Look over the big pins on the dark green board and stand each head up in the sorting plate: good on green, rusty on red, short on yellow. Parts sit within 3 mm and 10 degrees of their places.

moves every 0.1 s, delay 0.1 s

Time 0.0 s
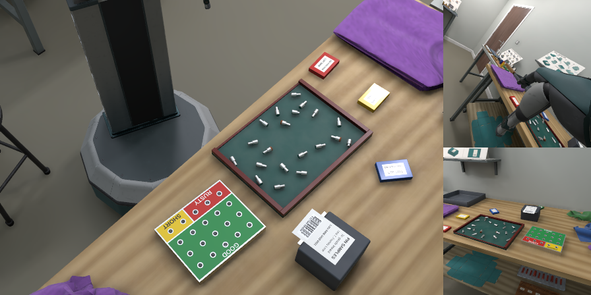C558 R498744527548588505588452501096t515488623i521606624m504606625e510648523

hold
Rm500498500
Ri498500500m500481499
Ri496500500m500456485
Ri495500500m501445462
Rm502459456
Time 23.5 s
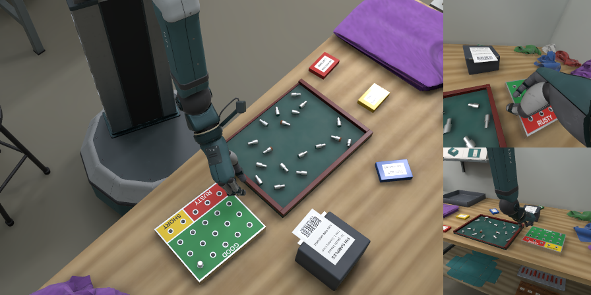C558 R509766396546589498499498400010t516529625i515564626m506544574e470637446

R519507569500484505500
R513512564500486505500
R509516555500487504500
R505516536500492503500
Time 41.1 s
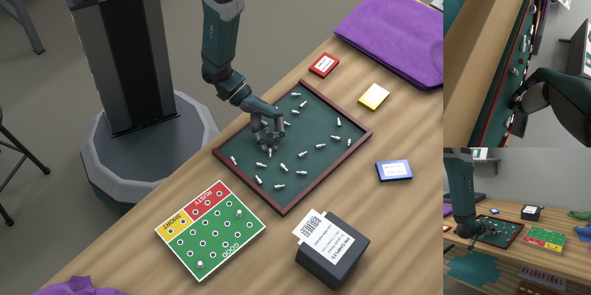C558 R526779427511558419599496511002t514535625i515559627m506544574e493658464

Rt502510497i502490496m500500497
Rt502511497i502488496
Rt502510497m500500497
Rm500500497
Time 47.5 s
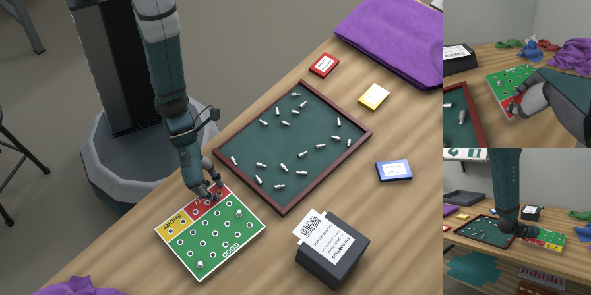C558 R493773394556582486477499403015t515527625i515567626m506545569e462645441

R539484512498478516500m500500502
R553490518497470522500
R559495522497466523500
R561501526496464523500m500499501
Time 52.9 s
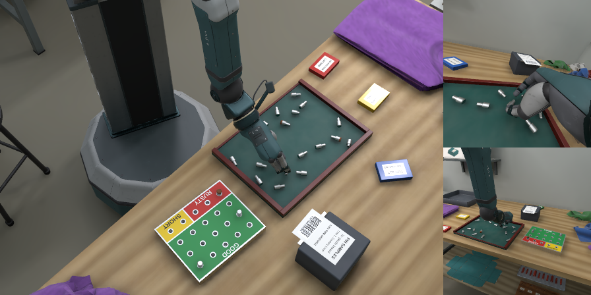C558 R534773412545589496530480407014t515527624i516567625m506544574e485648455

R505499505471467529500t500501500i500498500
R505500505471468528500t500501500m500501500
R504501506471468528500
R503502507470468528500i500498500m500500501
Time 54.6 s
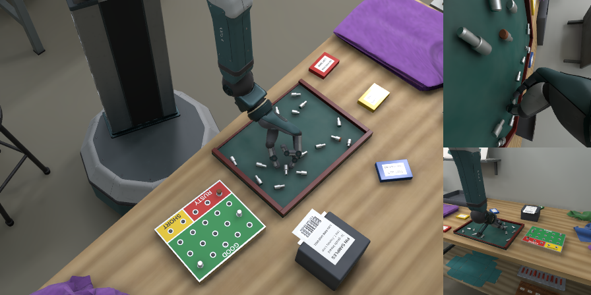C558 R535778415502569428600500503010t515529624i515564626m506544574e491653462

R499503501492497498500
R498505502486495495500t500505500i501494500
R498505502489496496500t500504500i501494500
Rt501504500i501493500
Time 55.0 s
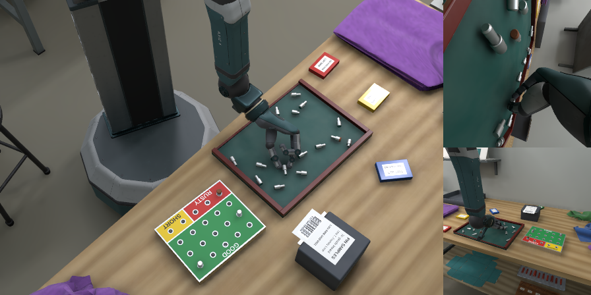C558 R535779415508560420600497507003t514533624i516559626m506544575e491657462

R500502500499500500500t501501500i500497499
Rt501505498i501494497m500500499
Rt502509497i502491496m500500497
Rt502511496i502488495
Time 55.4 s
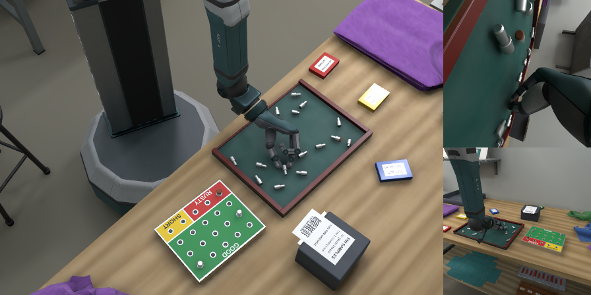C558 R535779415509558419600496508002t514534624i516558626m506544574e491659462

R499498500t502510497i502488496m500500497
R499494500m500500497
R500487499502501499500t501508498i501490497m500500497
R501483498505504497500t501505499i501493498m500500497
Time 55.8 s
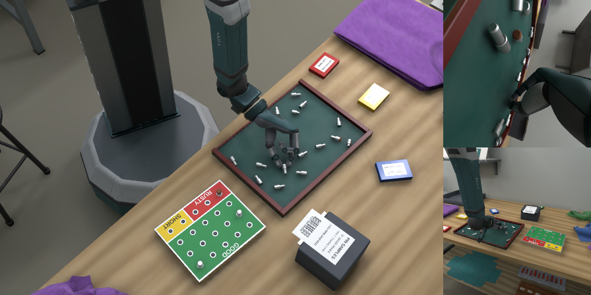C558 R535778415508558419600496508000t515535624i516557626m507544570e491658462

R502481497513509491500t501504499i501495498m500500497
R502482496522515485500m500500497
R502483494527520481500i501495499
R501486493529522480500
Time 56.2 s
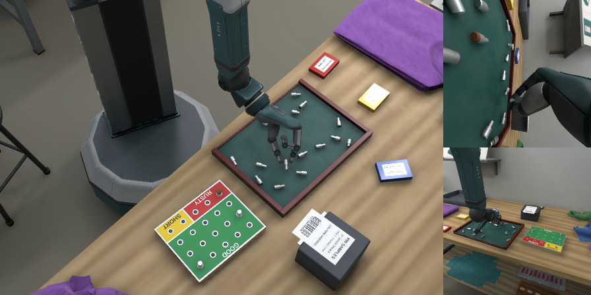C558 R536771414507574433598481490002t515534624i516557625m507544566e491649461

R500488492528523479500
R499489491528524479500
R498490491528525479500t500506498i501494498m500500501
R497492491527525479500i500495498
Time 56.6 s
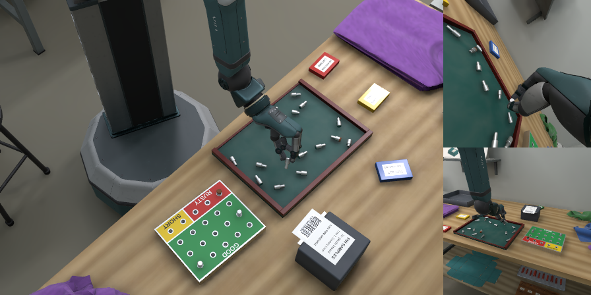C558 R536767412515592463580467449002t515534624i516557626m507544566e488642459

R496494490526526479500
R494496489526527479500
R490497483525528479500t501506499i501493498m500500499
R485498476523529480500t501507498i502492497m500500498
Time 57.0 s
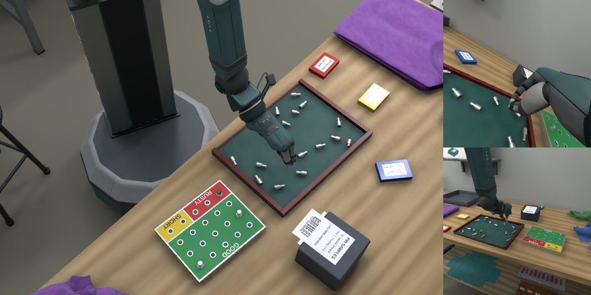C558 R535764409534593490544474414001t515534624i516557626m507544567e485639457

R478501464520530481500t501509498i502491497m500500497
R471503454518530483500t501510497i502490497
R464504446512525488500t501511497m500501498
R459505442506519493500i501489496
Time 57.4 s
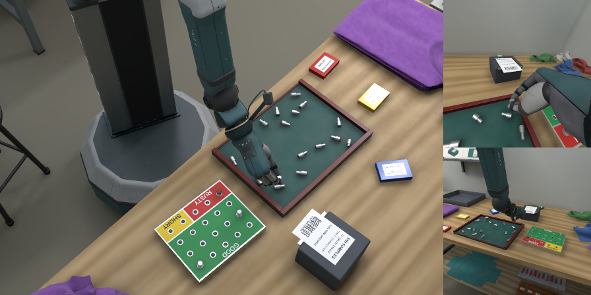C558 R527765394555583496501495400001t515535624i517556626m507544564e478641451

R458509445501514498500
R462512454500510500500
R475513472
R489511489499502500500
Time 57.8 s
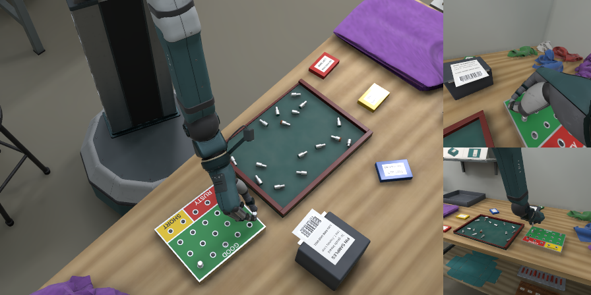C558 R512768374557581489482499402001t514534624i516556626m507545563e468648443

hold
R498502499t501507498i501493498
Rt501505499i501496499m500499501
R499500500m500499502
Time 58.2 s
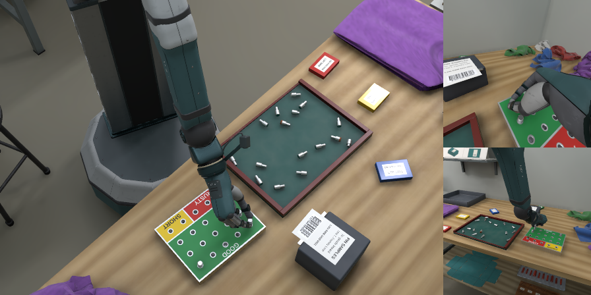C558 R511771373557581488482498402002t514534624i516557626m507545563e466651442

hold
R500502500m500500502
R500504499501500500500
hold
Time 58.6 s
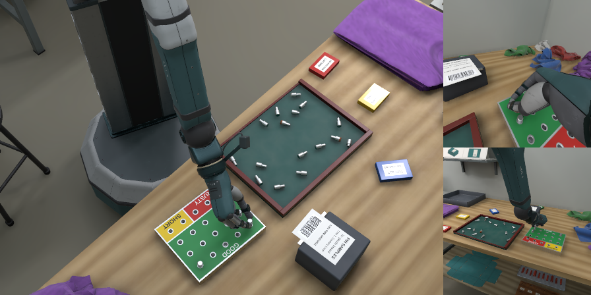C558 R511771373557581488482498402002t515534625i516557626m507544565e466652442

R500501499
hold
hold
R500502500
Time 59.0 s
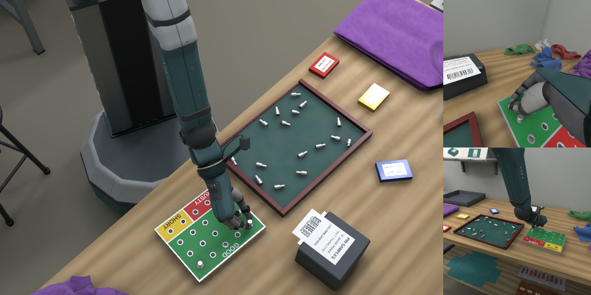C558 R511772373557582488482499402002t515534625i516557626m507545566e466652442

R500504500
R500505500
R500504500
hold
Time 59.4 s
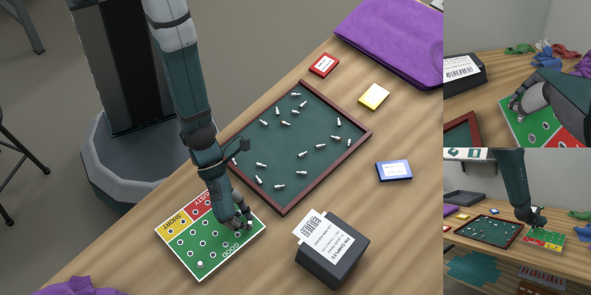C558 R511773373557582488482499402002t515534625i516557626m507545566e466654442

hold
hold
R500501499t500503499i500497499
R500502499t501500500i500499500
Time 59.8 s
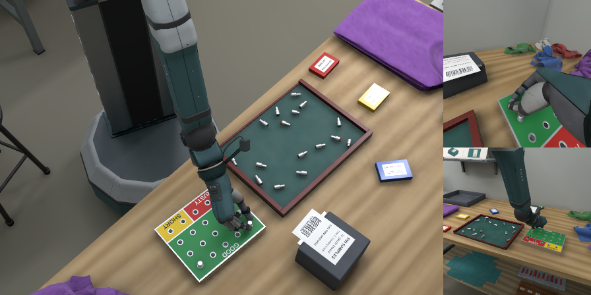C558 R511774373557582488482499402002t515534625i516557626m507545566e466654442

Rt500498500i500502500
Rt500496500i500505500
Rt499495500i499508500m500500502
Rt500496500i499506500m500499505
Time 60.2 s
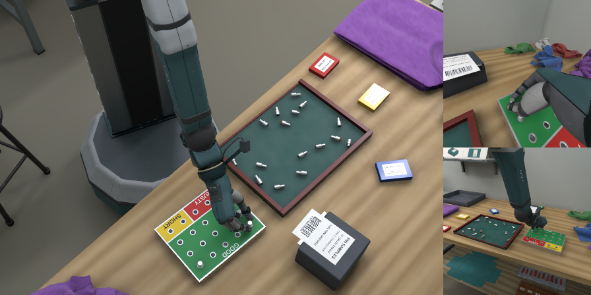C558 R511774373557582488482499402006t515531625i516560626m507545566e466655442

Rt500500499i499502500
R499498500t501500500i499501500m500499505
R500491501
R503484503i500500499
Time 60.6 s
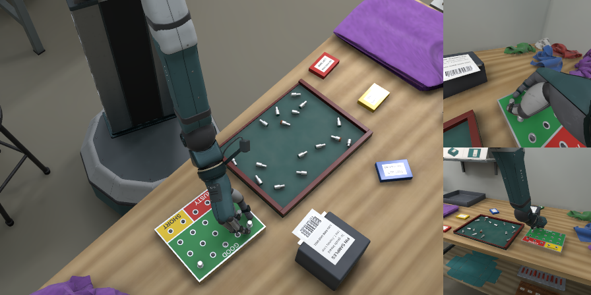C558 R511774373557582488482499402010t515529624i515564626m507543572e466655442

R518483515499498497500m499500502
R534486529499497493500
R545494542499495491500
R549499548499494490500t500501500
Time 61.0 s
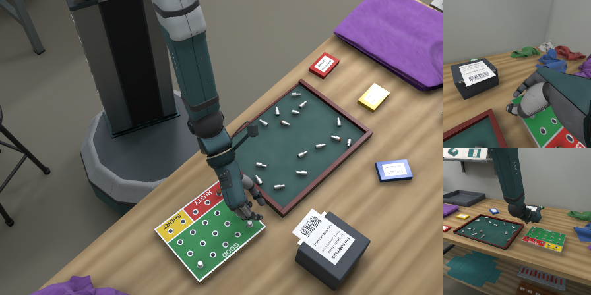C558 R520767380562578489484499401010t515529625i515564625m506543574e470649445

R549505552499494489500
R546508553500494489500
R540514550500494490500
R531519542500495491500
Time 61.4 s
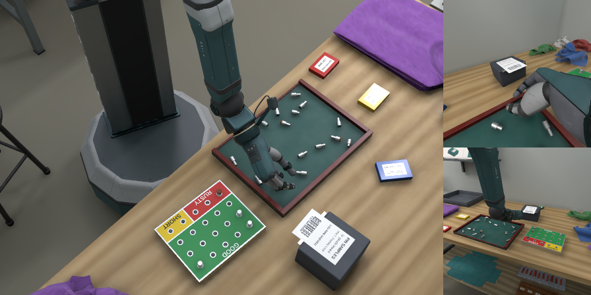C558 R539769401573568494493499400009t516529625i515564625m506543574e481651452

R519517526500497494500
R508511511
R502505503
hold
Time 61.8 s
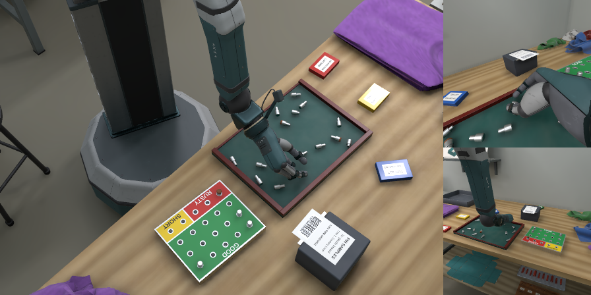C558 R545775410578563497497500400009t516530625i515564625m506543574e487659457

hold
R501499500
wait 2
R500504497
R499508494500501500500
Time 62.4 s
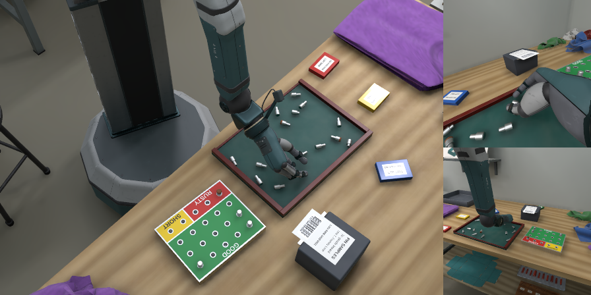C558 R546775410578563497497500400009t516530625i515564625m506543574e487660458

R499509495
R499507497
R500504499
hold
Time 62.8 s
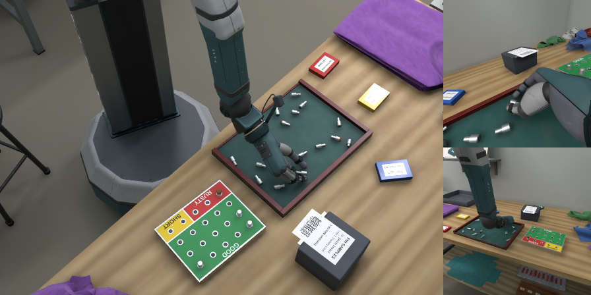C558 R546778408578563497496500400009t516530625i515564625m506543574e486663457

hold
R499500500
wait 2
Rt499506500i500496501
hold
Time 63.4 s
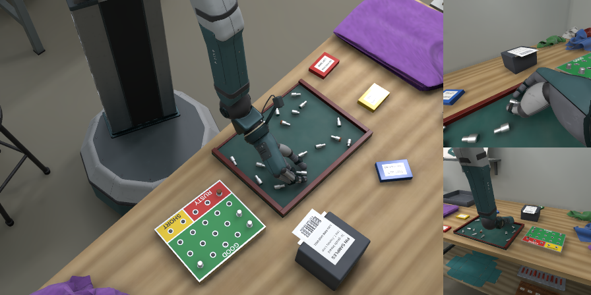C558 R546778408578563497496500400009t516530625i515564625m506543574e486664457

Rt499506500i500495500
Rt500506500i501493500
Rt500506500i501493500
Rt500502499i501497499
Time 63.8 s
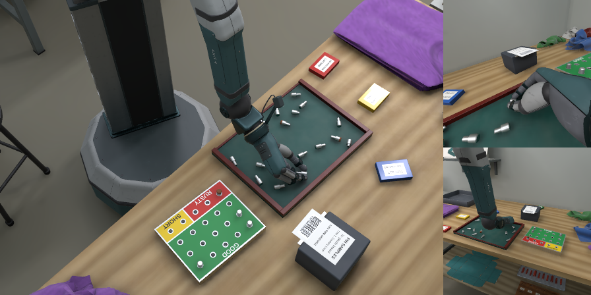C558 R546778408578563497496500400000t515536625i516559627m506543574e486664457

R501500500500498505500i500498498m500500499
R502499499500494513500
R504497499499488523500m500500498
R505497498498481530500
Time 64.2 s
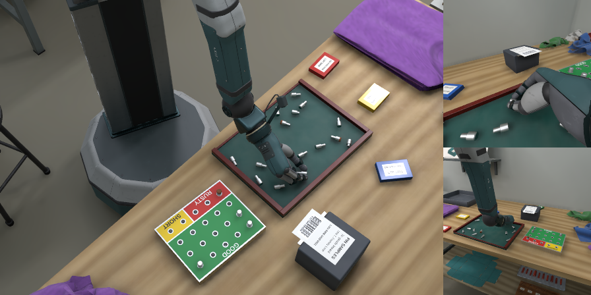C558 R546778408570571501501499400001t516535625i516558626m506543574e487661457

R506497498495475533500
R506497499492471532500
R506498500490468529500
R505499501488466526500
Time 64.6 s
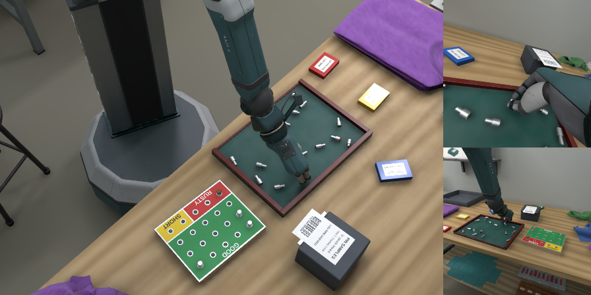C558 R547778408530595511537499407000t517535625i516558625m506543573e487653458

R505499502485465523500
R504500503483464520500
R503500504481464517500
R502501506478465514500
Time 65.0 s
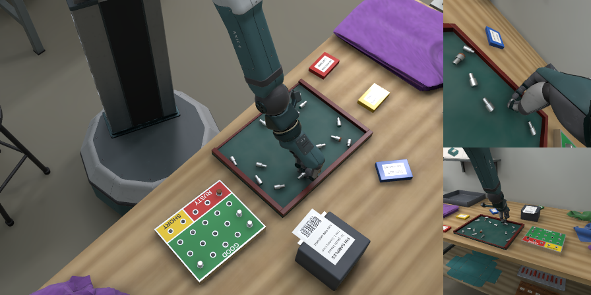C558 R547778408496600495577500436001t516535625i516558625m506543573e489652459

R501502506476466512500
R500503506473467510500
R499504506470469508500
R498505506466472505500
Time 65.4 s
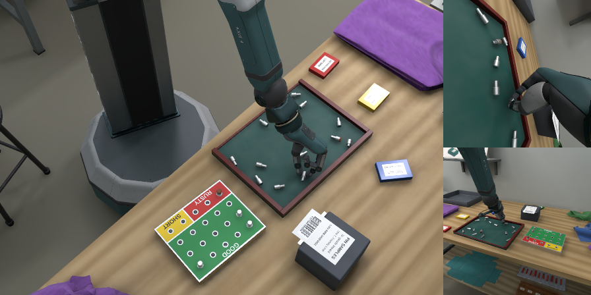C558 R547778409491590457598499479001t515535625i516558625m506543573e491651462

R497505505468478502500
R497504504474485500500
R498503503484491499500
R499502502492496500500
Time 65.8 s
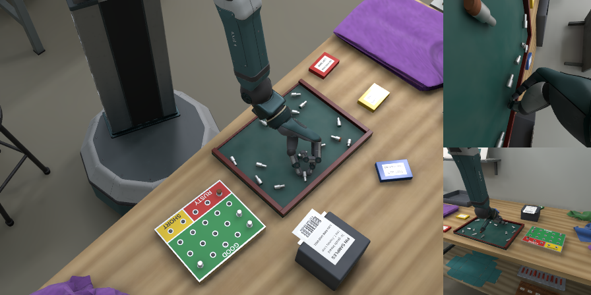C558 R547778410506566425600500508001t515535625i516559625m506543573e493657463

hold
hold
R499503500497500497500i500499500
R499504500495500495500t500501500
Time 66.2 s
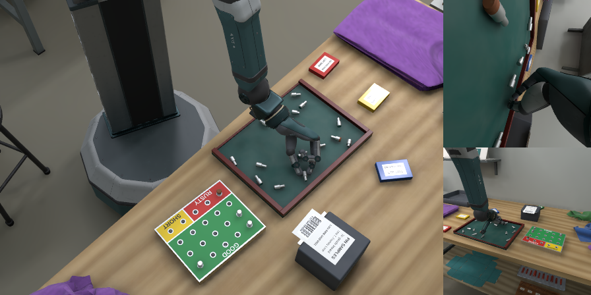C558 R547778410507563422600500510001t515535625i516559625m506543573e493659464

R499504500496500496500t500499500i500501500
Rt501497500i500503500
R500502500t501497500
hold
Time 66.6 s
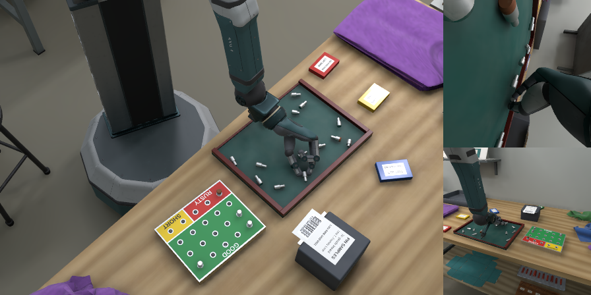C558 R547779410511558419599496510003t514534624i516559625m506543573e493662464

hold
Rt502504500i500498500m500500502
Rt502505500i501496500
Rt502506500
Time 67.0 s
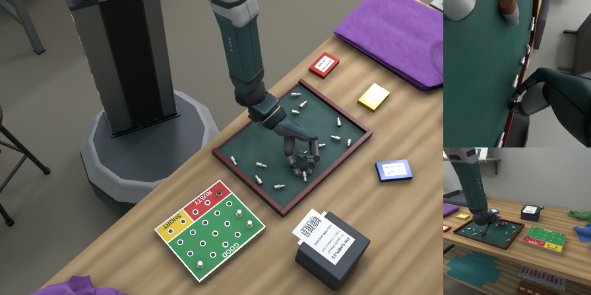C558 R547779410511558419599496510003t514534625i516560626m506543573e493662464

Rt501502500i500499500
Rt502505498i501495498m500500499
Rt502509497i501491497m500500497
Rt502511496i502489496
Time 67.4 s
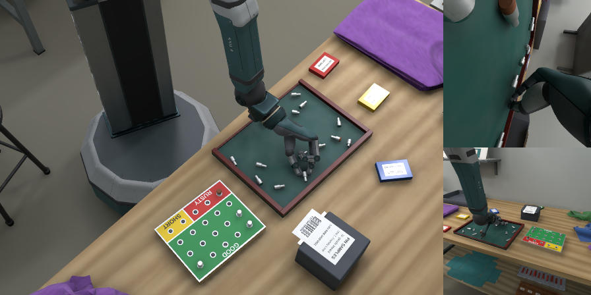C558 R547779410511558419599496510001t514535625i516559626m506543574e493662464

Rm500500497
Rm500500497
Rm500500497
Rm500500497
hold
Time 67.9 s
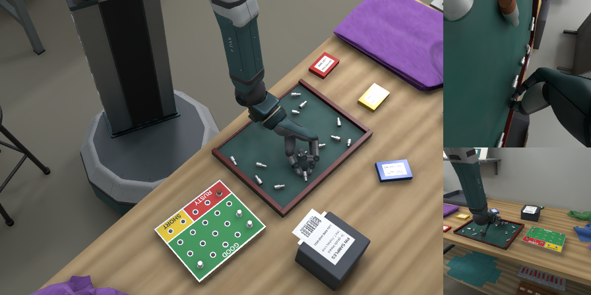C558 R547779410511558419599496510000t514537624i516559625m506544570e493662464

R499499500m500500497
R499495500
R500488499501501499500t501508498i501491497m500500497
R501483499503502498500t501505499i501494498m500500497
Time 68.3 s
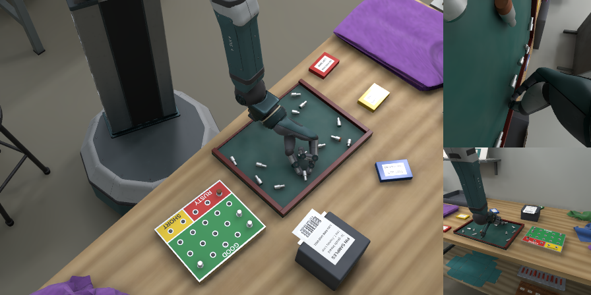C558 R547778410510559420599496510000t514536624i516558625m506544566e493661464

R502481498511507493500t501504499i501495499m500501498
R502481497520513487500m500500501
R502482495526518483500
R502484493529521481500
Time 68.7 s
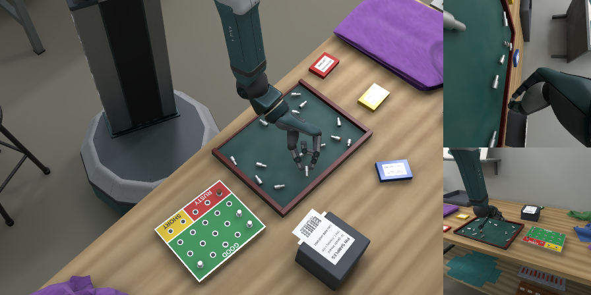C558 R547771410509572431598483495001t514535624i516558626m506544565e493653463

R501486492529523481500
R500488492529523481500
R499490492528524480500
R498491492527525480500
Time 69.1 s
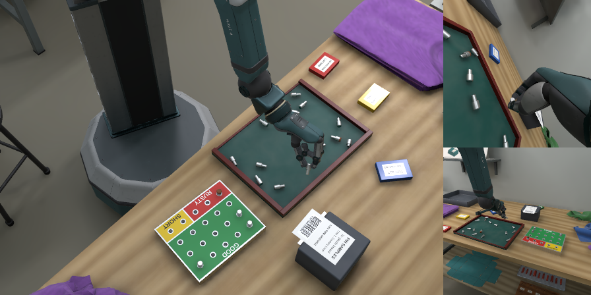C558 R548766408514591461583468455001t514535624i516558626m506544566e490645461

R497493491527525480500t501506498i501494498m500500501
R495495490526525481500t501505499i500495498
R490497485525527481500t501506499i501494498
R483498479524528481500t501507498i501493498m500500499
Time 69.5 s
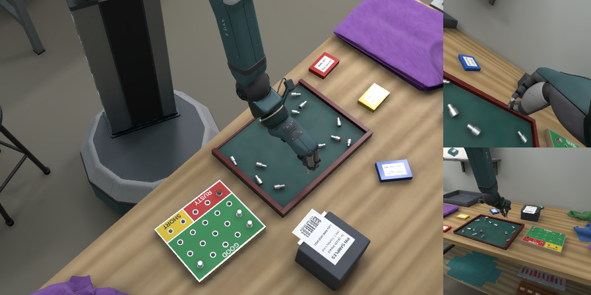C558 R547764405532594489552473419001t514535624i516558625m506544567e488643459

R473500470521529482500t501509497i501492497m500501498
R464501462519530483500t501510497i501491497
R454503456515528486500t501510497i501490497m500501498
R448503453510524490500t501511497m500500498
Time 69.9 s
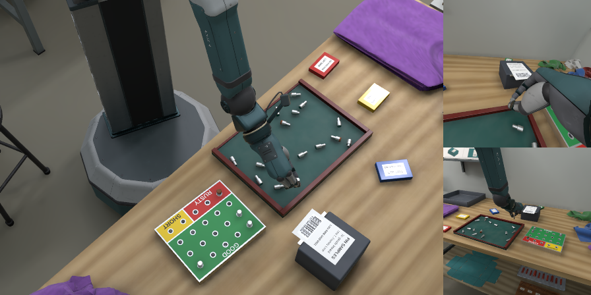C558 R537764393553585498509492401000t514536624i516558625m506545565e481643453

R443504453505519495500t501507498i501493498
R441505454501515498500t501509497i501492497
R444509460500512500500i502491497
R450513467500510501500t502511496i502490496
